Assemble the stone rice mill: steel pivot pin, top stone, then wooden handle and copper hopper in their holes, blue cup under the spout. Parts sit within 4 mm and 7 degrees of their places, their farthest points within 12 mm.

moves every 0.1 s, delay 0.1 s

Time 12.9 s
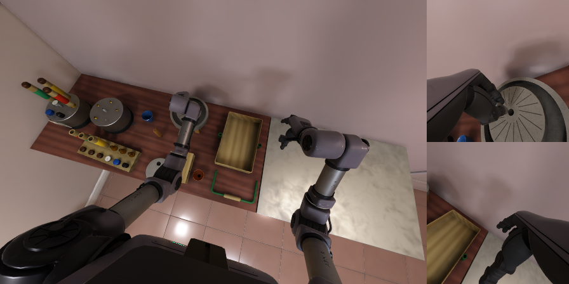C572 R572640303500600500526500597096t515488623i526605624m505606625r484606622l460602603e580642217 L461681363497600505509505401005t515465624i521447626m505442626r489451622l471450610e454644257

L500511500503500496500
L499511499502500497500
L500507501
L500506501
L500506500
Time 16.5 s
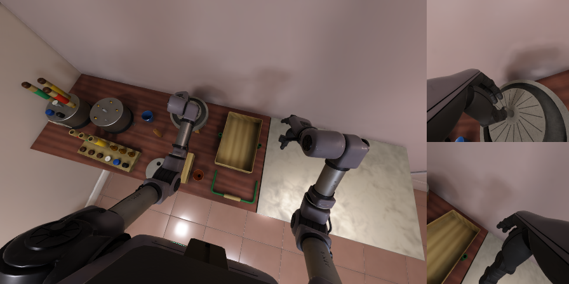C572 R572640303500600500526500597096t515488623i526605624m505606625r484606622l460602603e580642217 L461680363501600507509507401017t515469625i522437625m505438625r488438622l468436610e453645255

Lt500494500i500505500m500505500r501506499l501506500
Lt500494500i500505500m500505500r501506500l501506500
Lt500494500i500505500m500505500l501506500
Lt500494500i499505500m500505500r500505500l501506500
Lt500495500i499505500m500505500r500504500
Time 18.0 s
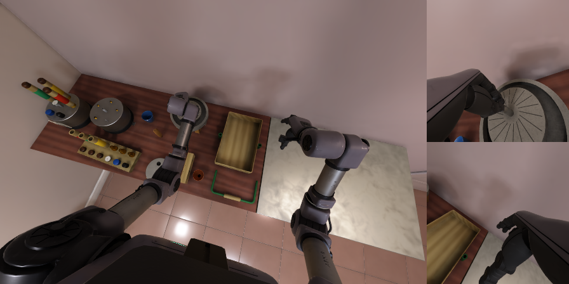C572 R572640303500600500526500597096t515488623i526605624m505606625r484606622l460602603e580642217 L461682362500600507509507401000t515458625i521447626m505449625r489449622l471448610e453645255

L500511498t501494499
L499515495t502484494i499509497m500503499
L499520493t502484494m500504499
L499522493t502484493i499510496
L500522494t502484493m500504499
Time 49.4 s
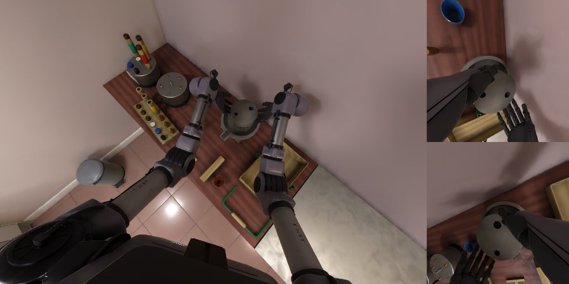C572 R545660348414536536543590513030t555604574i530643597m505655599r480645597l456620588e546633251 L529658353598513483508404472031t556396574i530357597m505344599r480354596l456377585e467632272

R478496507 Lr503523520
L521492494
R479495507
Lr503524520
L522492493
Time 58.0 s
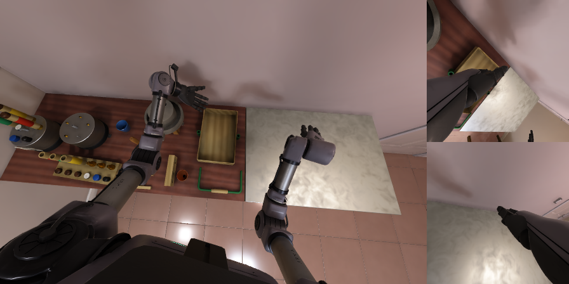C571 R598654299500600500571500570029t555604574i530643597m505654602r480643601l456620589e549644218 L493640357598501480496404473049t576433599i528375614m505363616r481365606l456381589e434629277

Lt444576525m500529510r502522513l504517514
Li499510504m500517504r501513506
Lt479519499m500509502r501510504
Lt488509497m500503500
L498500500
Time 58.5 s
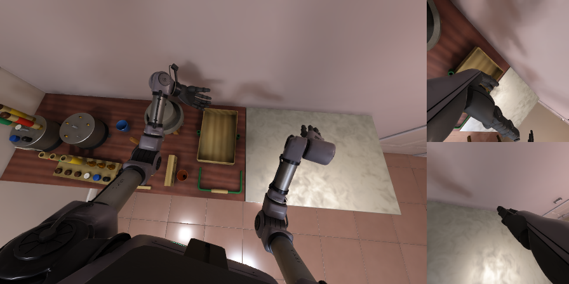C571 R598654299500600500571500570029t555604574i530643597m505654602r480643601l456620589e549644218 L493640357598501480496404473096t521509624i526395624m505393625r484392621l460398603e434629277

L492501500500500502500
L483502500501500506500
L474502500503499512500
L469503499504499517500
L468503499504499518500
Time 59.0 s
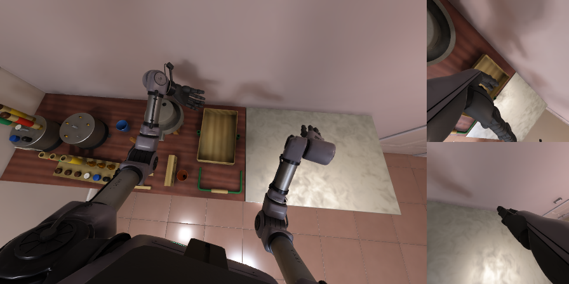C571 R598654299500600500571500570029t555604574i530643597m505654602r480643601l456620589e549644218 L483642357597518482511405470096t515512623i526395624m505393625r484393622l460398603e430629277

L468503500504500518500
L467503500504500519500
L467503499504499519500
L468504499504499519500
L468505499504499519500
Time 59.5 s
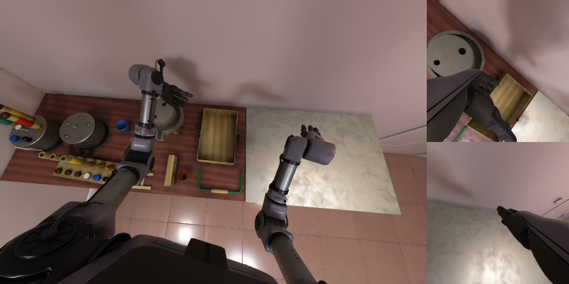C571 R598654299500600500571500570029t555604574i530643597m505654602r480643601l456620589e549644218 L464645357585550486543417463096t515512623i526395624m505393625r484393622l460398603e428629277

L469505499504499519500
L469506499504499519500
L469506499503500519500
L469506499503500519500
L469507499504499519500
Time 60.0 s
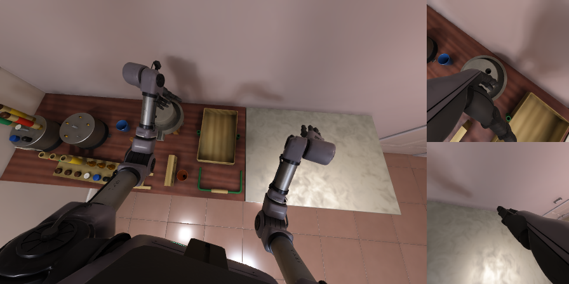C571 R598654299500600500571500570029t555604574i530643597m505654602r480643601l456620589e549644218 L447648357563577491568439458096t515512623i526395624m505393625r484393622l460398603e429630275

L469508499504499520500
L470508499504499519500
L471508499504499519500
L470510498504499519500
L471510499503500519500
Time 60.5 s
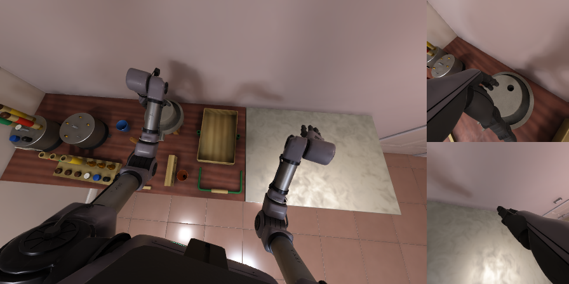C571 R598654299500600500571500570029t555604574i530643597m505654602r480643601l456620589e549644218 L431653357536593499584467456096t515512623i526395624m505393625r484393622l460398603e430633272

L470511499503500519500
L471511499504499519500
L471513499504499519500
L472515499504499519500
L473517499504499519500
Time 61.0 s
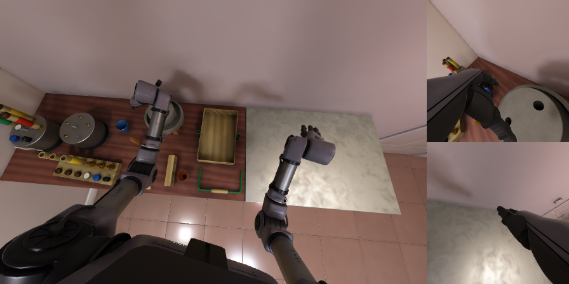C571 R598654299500600500571500570029t555604574i530643597m505654602r480643601l456620589e549644218 L412660357498600506590504456096t515512623i526395624m505393625r484393622l460398603e429637265

L477517499504499517500
L484517499503499513500
L490514500502500508500
L495509500501500503500
L498505500
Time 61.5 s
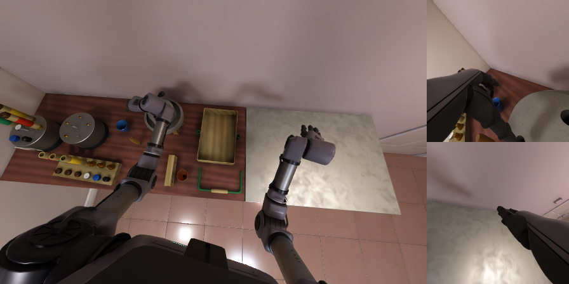C571 R598654299500600500571500570029t555604574i530643597m505654602r480643601l456620589e549644218 L403667357479597511587524458096t515512623i526395624m505393625r484393622l460398603e428639261

hold
L500501500
hold
L500500500
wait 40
L499506501500500501500
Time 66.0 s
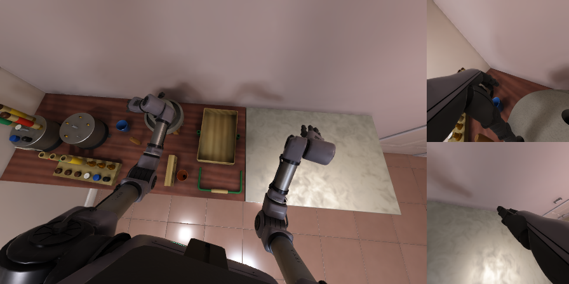C571 R598654299500600500571500570029t555604574i530643597m505654602r480643601l456620589e549644218 L403668357479597511588524458096t515512623i526395624m505393625r484393622l460398603e428639260

L499511502
L499515501
L501515500
L507512497
L515507495
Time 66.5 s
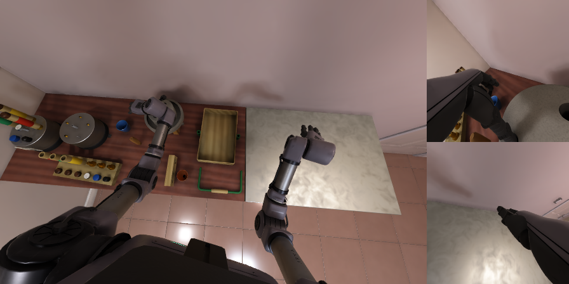C571 R598654299500600500571500570029t555604574i530643597m505654602r480643601l456620589e549644218 L404674357478597511587525458096t515511623i526395624m505393625r484393622l460398603e429639260

L521504495
L524502498t501505499
L525501503t502508497
L524501508t503510497
L521500513t503509497
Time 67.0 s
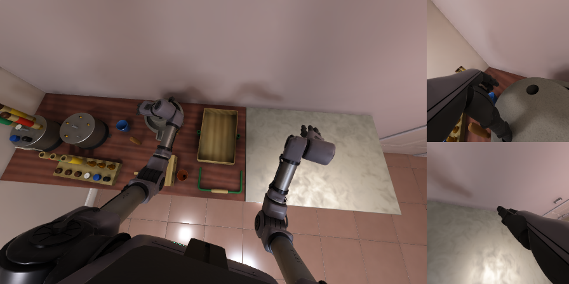C571 R598654299500600500571500570029t555604574i530643597m505654602r480643601l456620589e549644218 L414675357478597511587525458096t513510623i526395624m505393625r484393622l460398603e438639260

L519499517t504507498
L515499520
L512499522t505504498
L507499520t505502499
L504499516
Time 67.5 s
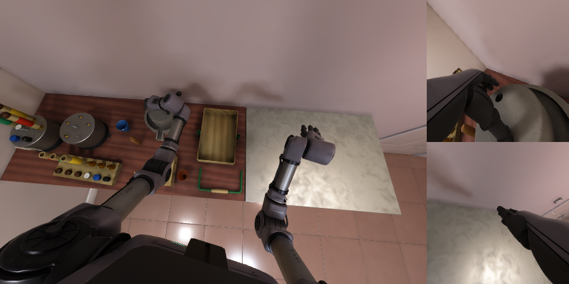C571 R598654299500600500571500570029t555604574i530643597m505654602r480643601l456620589e549644218 L421675366478597511587525457096t514516621i526395624m505393625r484393622l460398603e444634269

L501499511t505501500
L500499508t505501499
hold
L501499502
L501499496t504500500
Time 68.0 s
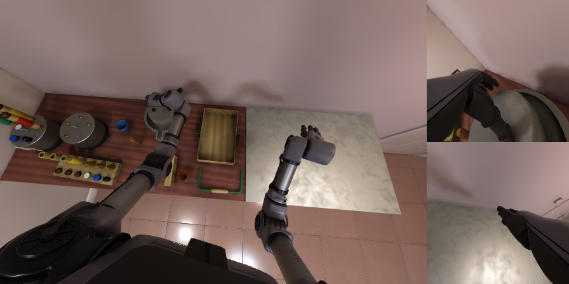C571 R598654299500600500571500570029t555604574i530643597m505654602r480643601l456620589e549644218 L422675369478597511587525457096t515516620i526395624m505393625r484393622l460398603e444632272

L501500492
L500500494
L500500497t500502499
Lt498505498
Lt497502499
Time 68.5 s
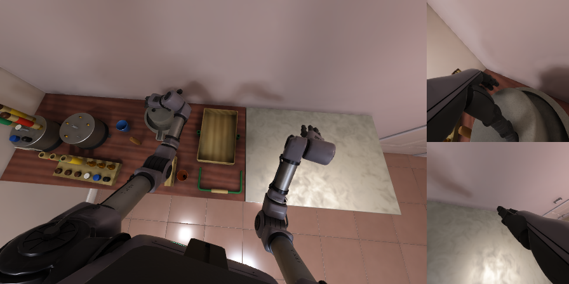C571 R598654299500600500571500570029t555604574i530643597m505654602r480643601l456620589e549644218 L422675367478597511587525458096t519514621i526395624m505393625r484393622l460398603e444634270

Lt496504498
hold
Lt495503498
hold
Lt495502499
Lt494502499
Lt494502499
hold
L499501497t494502498
L499501493
L499501492
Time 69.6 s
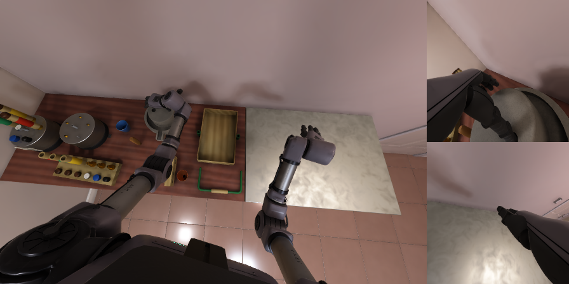C571 R598654299500600500571500570029t555604574i530643597m505654602r480643601l456620589e549644218 L422675367478597511588525459096t515513622i526395624m505393625r484393622l460398603e444634269

L499501495
L500501499
L501500503t497503499
L501500504
Lt500502499
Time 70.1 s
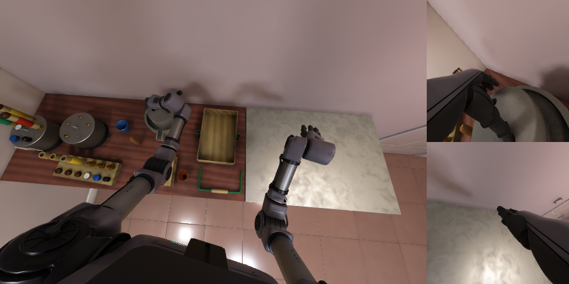C571 R598654299500600500571500570029t555604574i530643597m505654602r480643601l456620589e549644218 L422675366478597511587525458096t511514621i526395624m505393625r484393622l460398603e444634269

L500500501
Lt502501500
Lt503501500
L500500502
L500500506t503501500
L500500507t503501500
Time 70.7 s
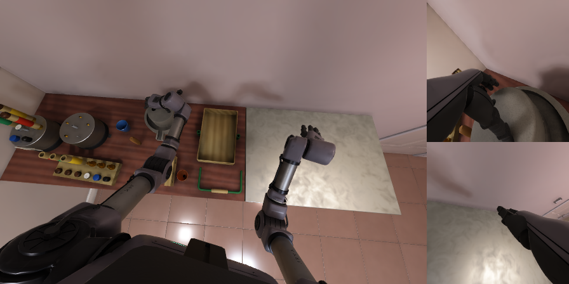C571 R598654299500600500571500570029t555604574i530643597m505654602r480643601l456620589e549644218 L422675367478597511587525458096t512515620i526395624m505393625r484393622l460398603e444633271

Lt504501500
hold
L501500499t504500500
L501500498t504501500
Lt504501500
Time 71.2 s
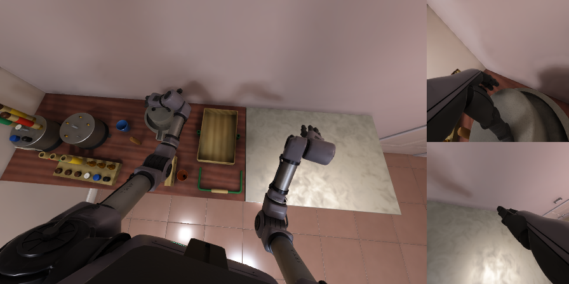C571 R598654299500600500571500570029t555604574i530643597m505654602r480643601l456620589e549644218 L422675368478597511587525458096t514515621i526395624m505393625r484393622l460398603e444633271

hold
L501500500
hold
L501497500t500494502i499508501m500504500r500504500l501502501
L501490500t500490503i499511501m500507500r501507500l501505503
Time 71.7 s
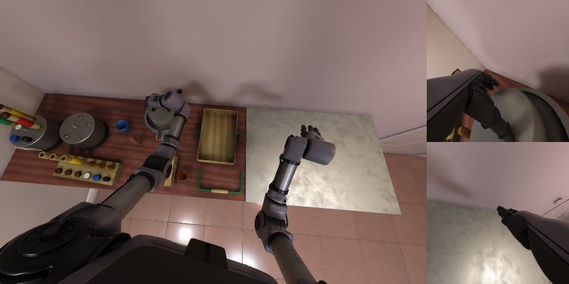C571 R598654299500600500571500570029t555604574i530643597m505654602r480643601l456620589e549644218 L422675368478597511587525458096t516514621i526395624m505393625r484393622l460398603e444633271

L497480498500500499500t500496502i499513501m500510500r501510500l502507504
L491471492499501498500t500499501i499511500m500511500r501510500l501506503
L480474481498502497500i499511500m500511500r501510500l501507503
L469489470497503496500i499510500m500511500r501510500l501507503
L461503462497504495500i499506500m500511500r501511500l502509502
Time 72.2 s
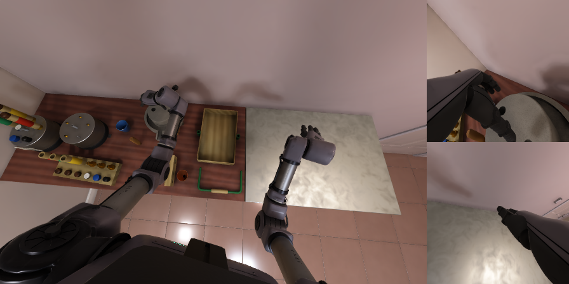C571 R598654299500600500571500570029t555604574i530643597m505654602r480643601l456620589e549644218 L416664362482598510587521456081t515509624i524415625m505409625r485409622l462408608e436637264

L461510461497504495500i500505500m500511500r501511500l502510501
L462513462497504495500i500504500m500505500r500505500
L462516463497504495500m500504500r500504500l501504500
L461520462497504495500t500489502i500503500m500501500r500503500l501503500
L463522463497504496500t500496501i500501500r500501500l500501500
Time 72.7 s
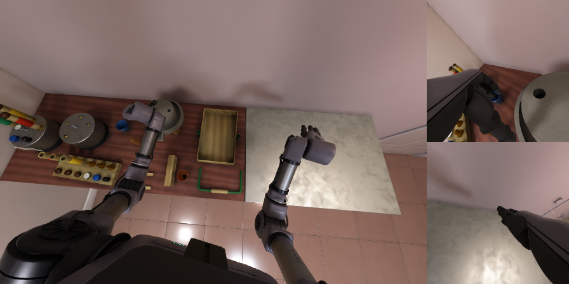C571 R598654299500600500571500570029t555604574i530643597m505654602r480643601l456620589e549644218 L397670344491599506585511449073t515509624i523422625m505420625r486420622l465419609e414641248

L466523466497504496500t500494500m500501500r500501500l500502500
L468524469497503496500t500495499
L474523475497503496500t500491499
L483519484498502497500t500490500
L492514492t500490500
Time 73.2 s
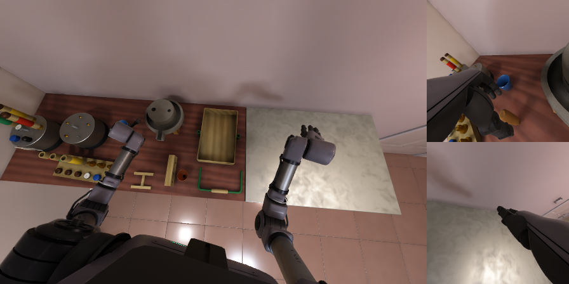C571 R598654299500600500571500570029t555604574i530643597m505654602r480643601l456620589e549644218 L379683326499600501582501442059t515496624i523423625m505422625r486422622l465422610e386631229

L497508497
L499504499t500494500
Lt500497500i500501500
L500501500t500488499i500506499m500504499
Lt500499500i500499500m500501500
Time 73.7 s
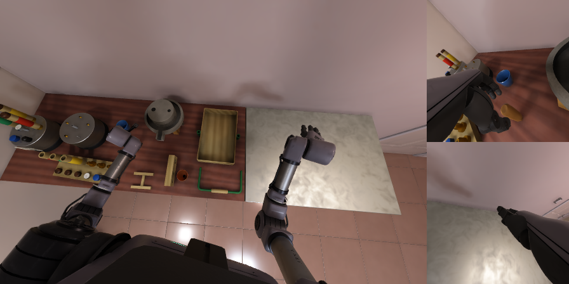C571 R598654299500600500571500570029t555604574i530643597m505654602r480643601l456620589e549644218 L378687325500600500581500442049t515487624i523423625m505422625r486422622l465422610e386631228

Lt500499500i500498500
Lm500498501
hold
L500503500
L500508500
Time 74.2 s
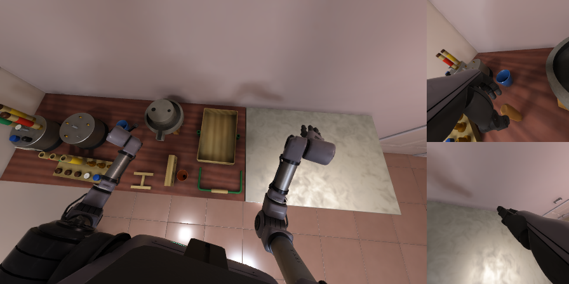C571 R598654299500600500571500570029t555604574i530643597m505654602r480643601l456620589e549644218 L378687325500600500581500442045t515483624i523423625m505423626r486422622l465422610e386631228

L501515499
L501521499
L500524500
L500523501
L500518500
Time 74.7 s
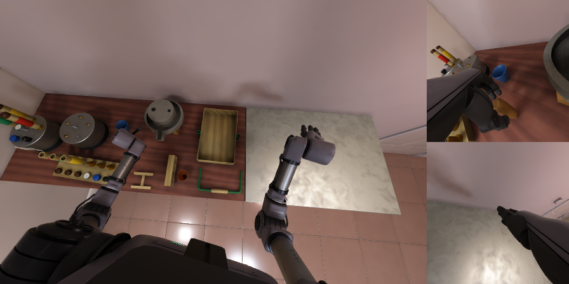C571 R598654299500600500571500570029t555604574i530643597m505654602r480643601l456620589e549644218 L378698325500600500582500442045t515483624i523423625m505423626r486422622l465422610e392635229

L500511500
L500505500
hold
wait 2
L500500500t500497500i500503500m500504500r500504500l500502500
Lt500495500i500504500m500505500r500505500l501504500
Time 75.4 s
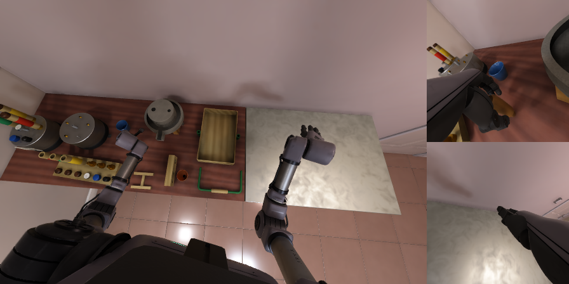C571 R598654299500600500571500570029t555604574i530643597m505654602r480643601l456620589e549644218 L378701324500600500581500442045t515483624i523423625m505423626r486422622l465422610e394636229

Li500504500m500506500r500505500
Lt500496500i500504500m500506500r500505500l501504500
Lt500496500i500504500m500506500r500505500l501504500
Li500504500m500506500r500505500l501504500
Lt500496500i500504500m500506500r500506500l501505500
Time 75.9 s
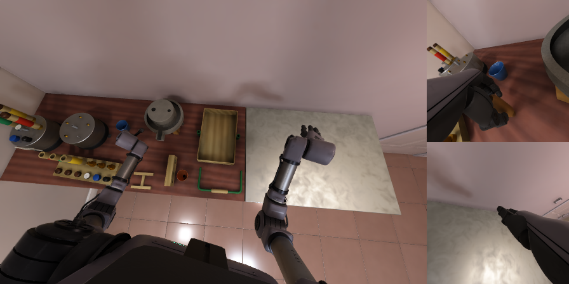C571 R598654299500600500571500570029t555604574i530643597m505654602r480643601l456620589e549644218 L378701324500600500581500442031t515477624i523430625m505432626r487431622l467428610e394636229

Lt500496500i500504500m500506500r500506500l501505500
Lt499501500i500504500m500501499r501506500l501505500
Li500504500m500500499r501506500l501506500
Li500504500r501506500l501506500
Li500504500r501506500l501506500
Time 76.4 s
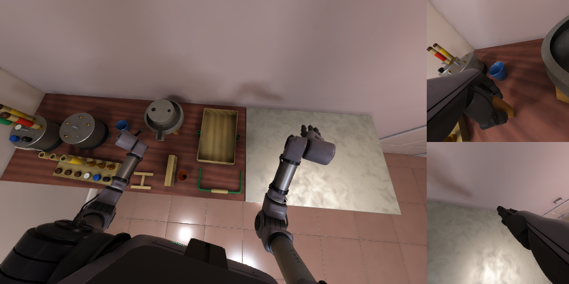C571 R598654299500600500571500570029t555604574i530643597m505654602r480643601l456620589e549644218 L378701324500600500581500442026t515477624i522436625m505435625r488440622l469437610e394636229

Li500504500r501506500l501506500
Lt501494499i500501499m500501499r500499500l500501500
Lt501486497i500504498m500503499
Lt502484497i500505498m500503499
Lt501485497i499508498m500504499
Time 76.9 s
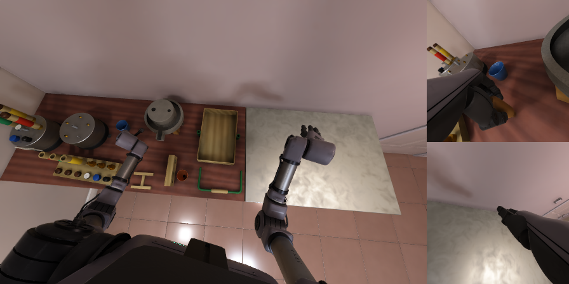C571 R598654299500600500571500570029t555604574i530643597m505654602r480643601l456620589e549644218 L378701324500600500581500442023t515474624i522437625m505435625r488442622l469441610e394636229

Lt502484496i499510497m500506498
Lt502482494i499512496m500507497
hold
Lt502481494i499513496m500509497r500501500l500502500
L500497500
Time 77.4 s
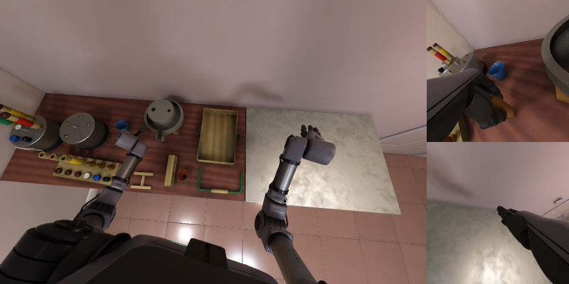C571 R598654299500600500571500570029t555604574i530643597m505654602r480643601l456620589e549644218 L378701324500600500581500442022t515473624i522437625m505435625r488442622l469440610e394636229

L500490500
L501479501500503500500
L503465502500508500500
L507455505500511500500
L513450510500513500500t502479494i499513496
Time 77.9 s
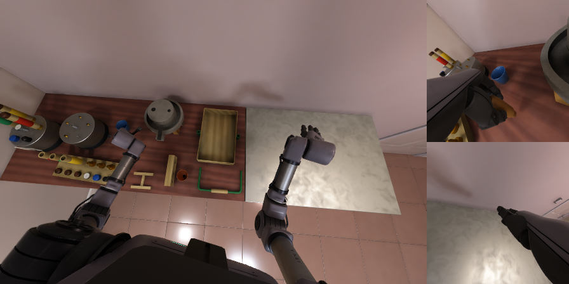C571 R598654299500600500571500570029t555604574i530643597m505654602r480643601l456620589e549644218 L379690325499600501577501436022t515473624i522437625m505436625r488443622l470442610e385631227

L521450514500515500500t503476493i499514496m500509497
L527453517500515500500t503473491i499516494m500510496
L530458519500515500500t504472490i499517494m500511496
L534461523500515500500
L537465524500515500500
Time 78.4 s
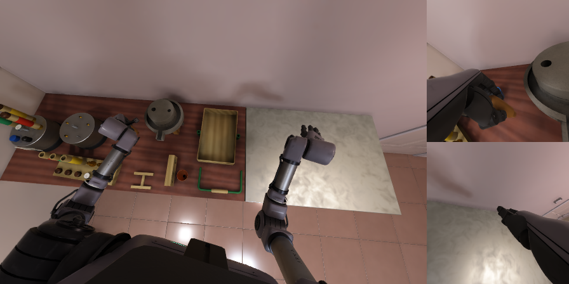C571 R598654299500600500571500570029t555604574i530643597m505654602r480643601l456620589e549644218 L392665333499600501557502418021t514473624i522438625m505436625r488443622l470442610e383628235

L539468526500515500500
L540473526500515501500
L543476528501515501500
L544482529501515500500t503480494i499513495m500510496
L545487529501515500500t503481495i499513496
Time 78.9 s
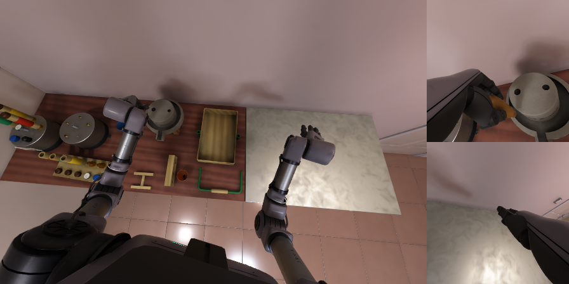C571 R598654299500600500571500570029t555604574i530643597m505654602r480643601l456620589e549644218 L414650347498600502533503406021t514473624i522437625m505435626r488443622l470442610e407637252

L545494529501514500500
L542504527500513500500i499512496m500509497
L531512520500511500500t503478494i499512496
L518515511501507500500
L507513504501503500500t503475492i499514495m500509496
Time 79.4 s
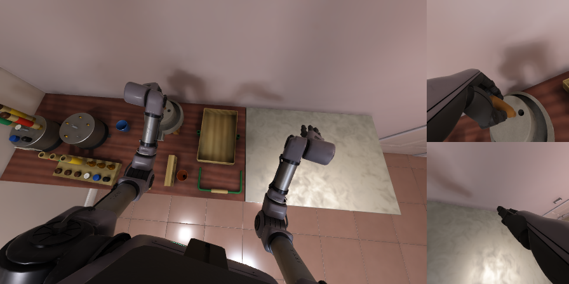C571 R598654299500600500571500570029t555604574i530643597m505654602r480643601l456620589e549644218 L435651360499600503509503400021t514474624i522438625m505436626r488443622l470442610e428638262

L501509501t503477493i499513495
L500505501t503480494i499512496
Lm500508497
hold
hold
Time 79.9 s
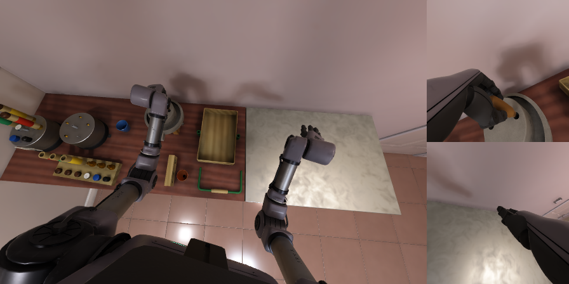C571 R598654299500600500571500570029t555604574i530643597m505654602r480643601l456620589e549644218 L436654361499600503508503400021t515474624i522438625m505436625r488443622l470442610e429639261

L499505501499501500500
L500510502497501501500
L500510502
L500508501
L499507500
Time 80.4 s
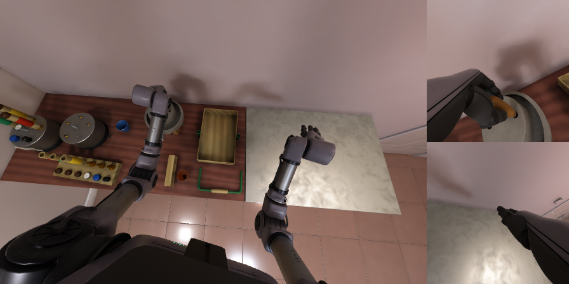C571 R598654299500600500571500570029t555604574i530643597m505654602r480643601l456620589e549644218 L436658361498600501507501400021t515474624i522438625m505436625r488443622l470442610e429639261

L500506500
L501505499
L500506498
L500507498
L500508497t503478493m500509496
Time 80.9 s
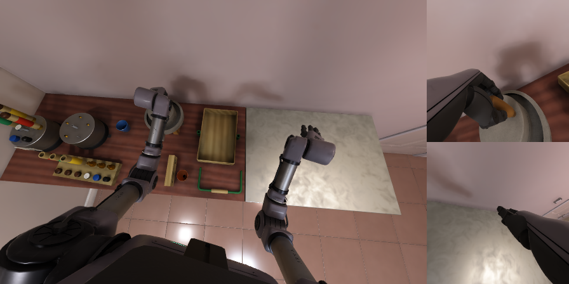C571 R598654299500600500571500570029t555604574i530643597m505654602r480643601l456620589e549644218 L435661361498600501507501400021t515474624i522438625m505436625r488443622l470442610e429639260

Lt503475492i499514495m500510496
Lt503473490i499516494
Lt503471490m500511496
hold
L500503499
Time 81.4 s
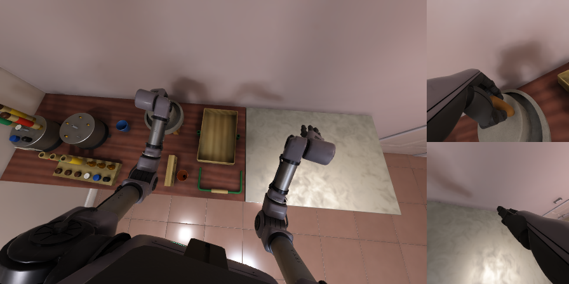C571 R598654299500600500571500570029t555604574i530643597m505654602r480643601l456620589e549644218 L435662361498600501507501400021t514473624i522438625m505436625r488443622l470442610e429640259

L500505500
L500508500
L500511500
L500513499
L500511498
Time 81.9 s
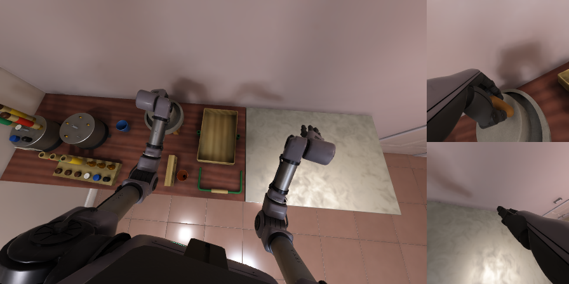C571 R598654299500600500571500570029t555604574i530643597m505654602r480643601l456620589e549644218 L435664361498600501507501400021t514473624i522438625m505436625r488443622l470442610e429640259

L500508497
hold
hold
L500504498
L500503499
L500502500
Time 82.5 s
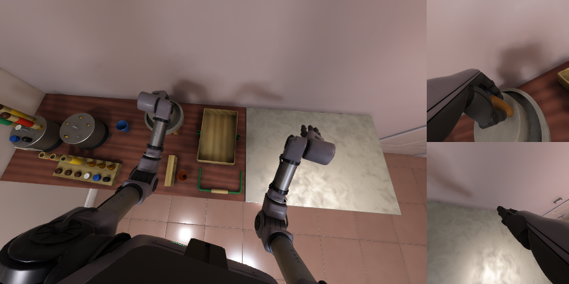C571 R598654299500600500571500570029t555604574i530643597m505654602r480643601l456620589e549644217 L436666361498600501507501400021t514473624i522438625m505436625r488443622l470442610e429640258

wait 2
L500501499t504479494i499512496m500509497
L500500500t501493499i500504499m500503499
Lt500501500i500499500m500499500
Lr500499500l500499500
Li500499500m500499500r500498500l500498500
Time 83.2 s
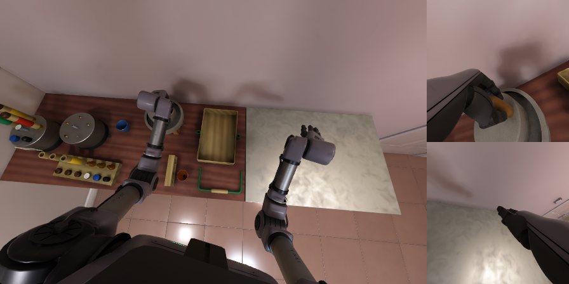C571 R598654299500600500571500570029t555604574i530643597m505654602r480643601l456620589e549644218 L436665361498600501507501400025t514475625i522436626m505434626r488442622l470441610e430640259

Lt500500499m500499500r500498500
Lt500502500i500497500m500497500r500496500l499496500
Lt500505500i501492500m500493500r499492500l499494500
Lt501508500i501489499m500491499r499489500l498489500
Lt501509500i501489500m500491500r499485500l497484500
Lt501509500i501490500m500490500l497485500
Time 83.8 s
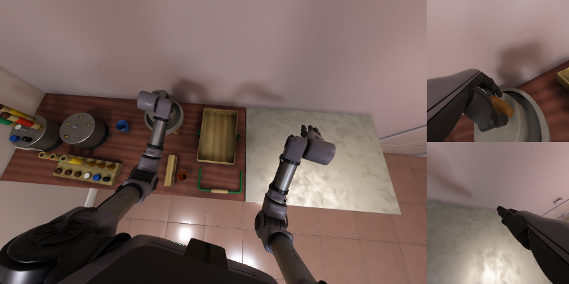C571 R598654299500600500571500570029t555604574i530643597m505654602r480643601l456620589e549644218 L436666361498600501507501400040t514481624i523427625m505426625r487432622l468432610e430640259

Li501493500m500493500r499489500l498488500
hold
hold
L500493500l500500499
L500485500t500503500i500497500m500497500r500496500l499497500
